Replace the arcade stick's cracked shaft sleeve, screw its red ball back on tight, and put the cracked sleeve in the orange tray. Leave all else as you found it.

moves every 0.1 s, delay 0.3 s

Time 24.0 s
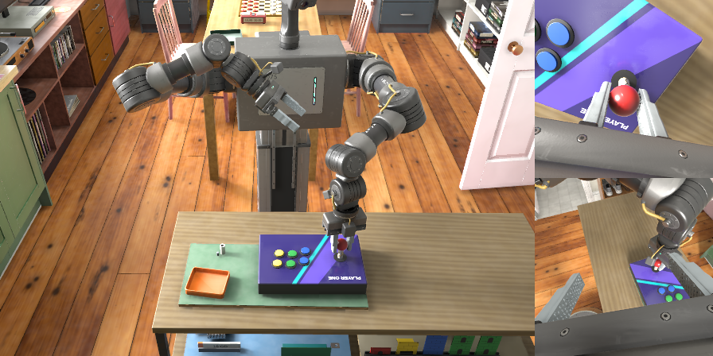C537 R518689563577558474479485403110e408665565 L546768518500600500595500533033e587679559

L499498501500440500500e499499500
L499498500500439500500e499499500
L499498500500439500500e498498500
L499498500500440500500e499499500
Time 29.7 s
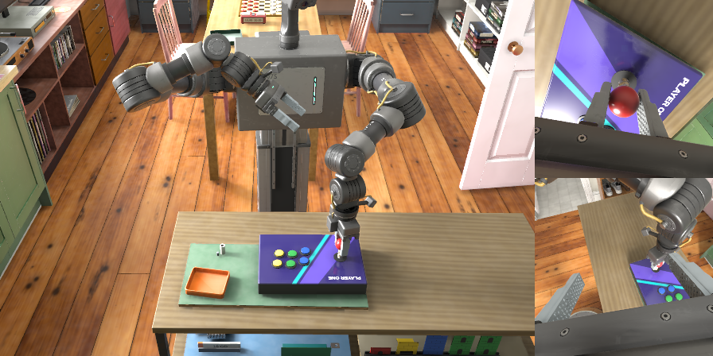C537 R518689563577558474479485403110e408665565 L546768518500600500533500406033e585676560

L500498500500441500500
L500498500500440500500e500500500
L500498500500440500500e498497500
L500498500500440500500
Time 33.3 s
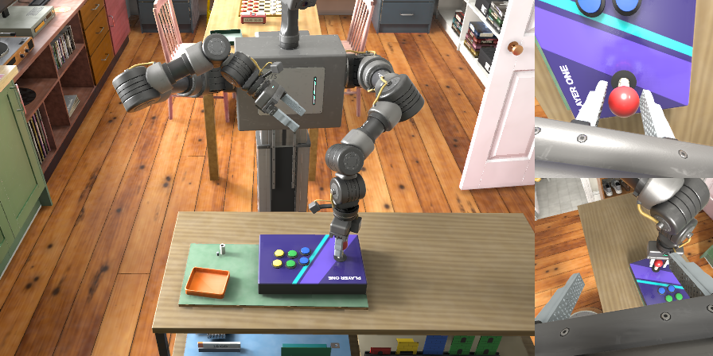C537 R518689563577558474479485403110e408665565 L546768518500600500559500581043e583671561

L500500500500560500500
L500500500500559500500e499500500
L500500501500559500500e502501500
L500499500500560501500e503501500
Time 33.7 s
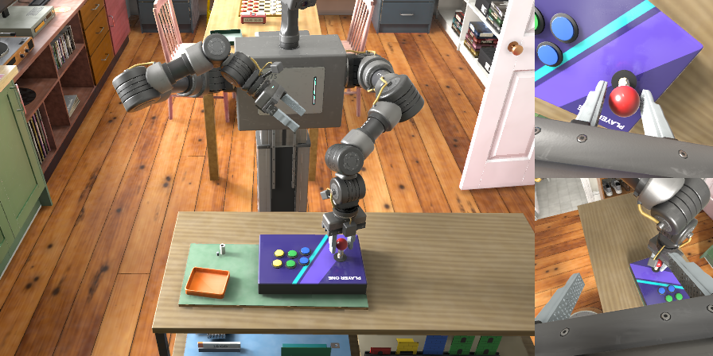C537 R518689563577558474479485403110e408665565 L546768518500600500599500510043e583671561

L501500500500560500500e501500500
L501500500500560500500e501501500
L500500500500560500500
L499499500500560500500e499497501
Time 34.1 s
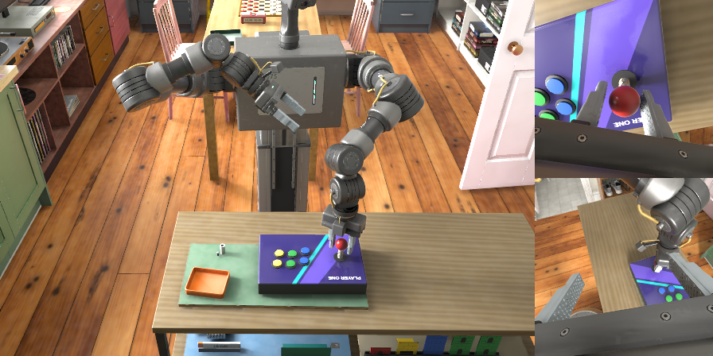C537 R518689563577558474479485403110e408665565 L546768518500600500582500442043e583671561

L499499501500559500500e501501500
L500500500500560500500
L501500500500559500500
L500500500500556500460
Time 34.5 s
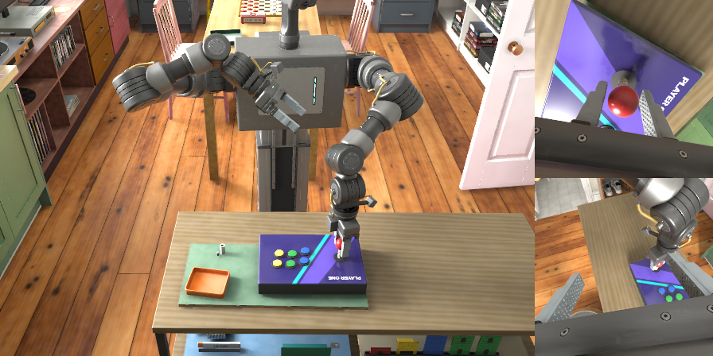C537 R518689563577558474479485403110e408665565 L546768518500600500513500401043e582670561

L500499501500535500460
L500500501500508500460
L500499500500477500500
L500500500500454500490
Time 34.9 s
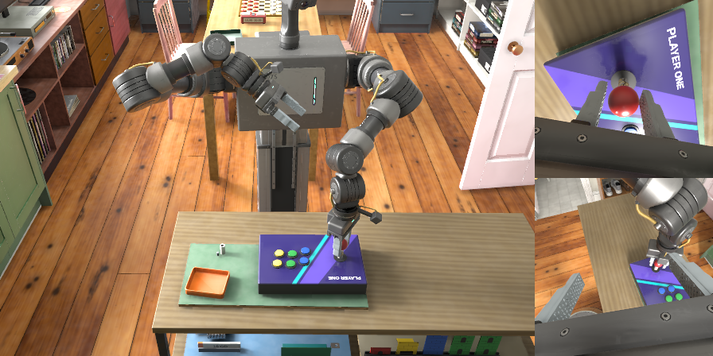C537 R518689563577558474479485403110e408665565 L546768518500600500437500423043e581668562

L500500500500442500490
L500500500500440500490
L500500500500439500500
L501499500500440500500
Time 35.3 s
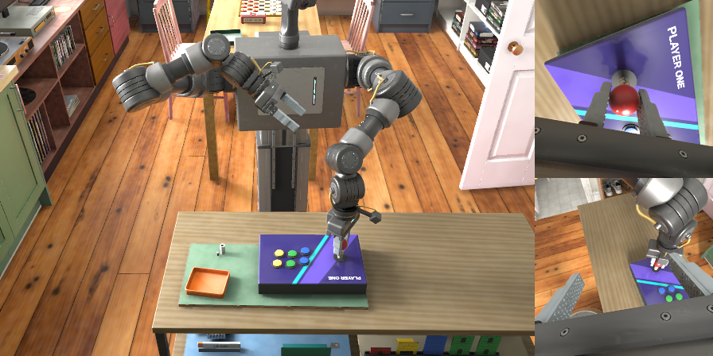C537 R518689563577558474479485403110e408665565 L546768518500600500453500412033e582669561

L501499500500440500500
L500499500500440500500
L500499501500439500500e505509499
L500499501500439500500e502506499
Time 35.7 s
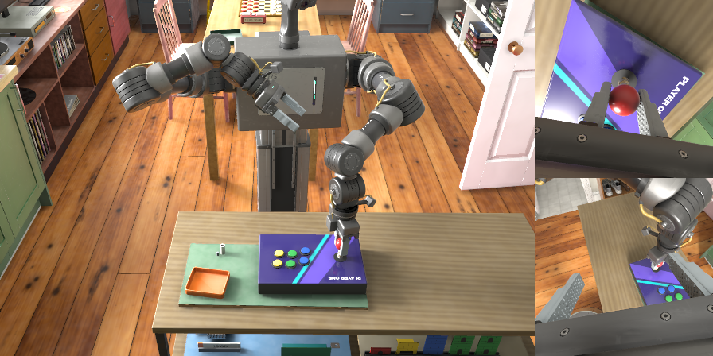C537 R518689563577558474479485403110e408665565 L546768518500600500534500406033e585675560

L500499501500440500500e501500500
L500499501500440500500e499498500
L500499501500440500500e499498500
L500499501500440500500e499498500
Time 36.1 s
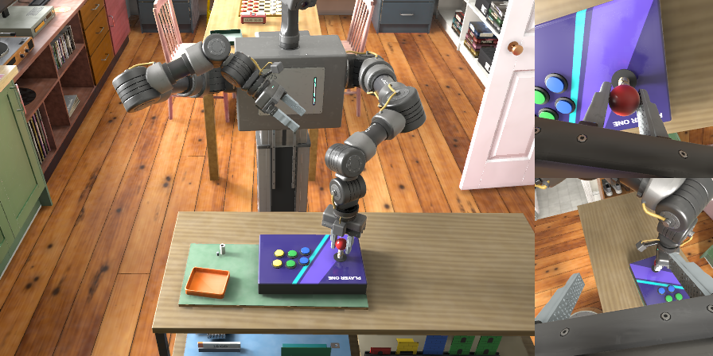C537 R518689563577558474479485403110e408665565 L546768517500600500592500462033e586679559

L500499501500440500500e500500500
L500498501500440500500e500500500
L499498501500440500500e500500500
L499498501500440500500e499498500
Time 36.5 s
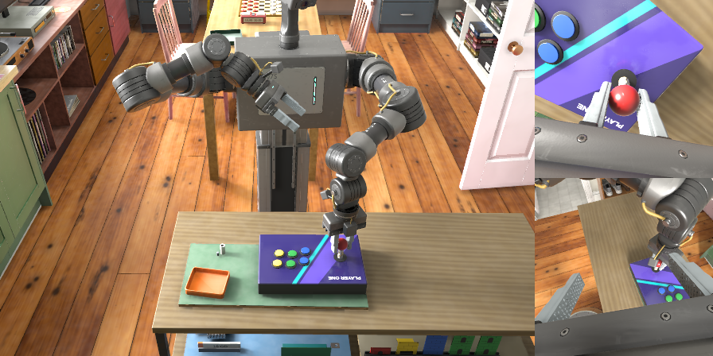C537 R518689563577558474479485403110e408665565 L546768517500600500586500551033e587678560

L499498501500440500500e498497500
L499498501500440500500e498498500
L499498500500439500500e500500500
L499498500500440500500e500500500
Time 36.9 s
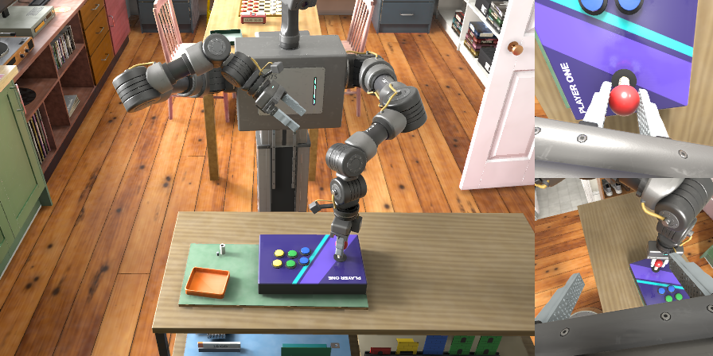C537 R518689563577558474479485403110e408665565 L546768518500600500530500595033e587678560

L499498500500440500500e500500500
L499498500500440500500e499500500
L499498500500439500500e499499500
L499498500500443500500e499499500
